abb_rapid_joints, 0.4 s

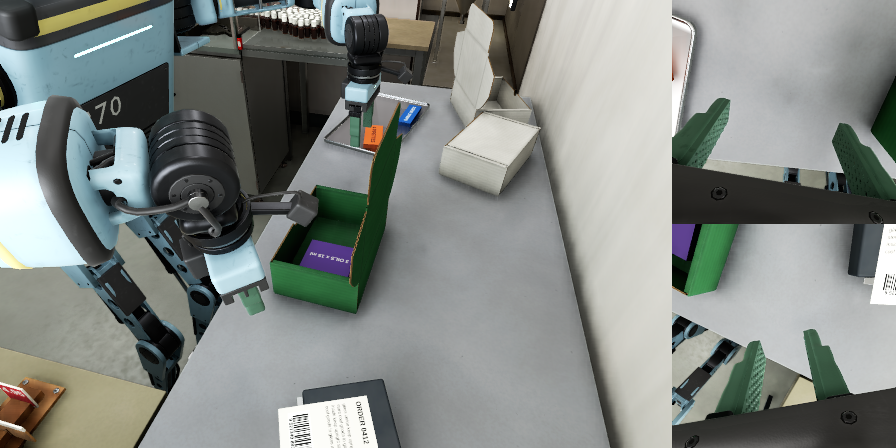R joints 118 48 -99 88 106 -83 -6, 531 -265 202, 0 19 -98, 71 -69 -14, 34. L joints 113 52 -101 103 93 -83 54, 482 281 136, 1 -1 -100, 6 -100 1, 88. Torso joints 477. Base. Camera 756 -536 600, -29 70 -65, 92 38 1
T_ROB_R: MoveAbsJ [118.4,47.9,-99.0,88.3,106.5,-82.7,-6.0], vmax, fine, tool0;
T_ROB_R: g_MoveTo 33.9;
T_ROB_L: MoveAbsJ [113.5,52.4,-101.1,103.2,92.5,-82.7,53.7], vmax, fine, tool0;
T_ROB_L: g_MoveTo 87.6;
Set_torso [476.9];
Set_base [0.0,0.0,0.0];

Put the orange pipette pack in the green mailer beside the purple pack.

T_ROB_R: MoveAbsJ [118.4,47.9,-99.0,88.3,106.5,-82.8,-6.1], vmax, fine, tool0;
T_ROB_L: MoveAbsJ [113.0,63.0,-100.5,103.1,91.4,-84.4,12.5], vmax, fine, tool0;
T_ROB_L: g_MoveTo 81.6;
Set_base [0.0,0.1,0.0];
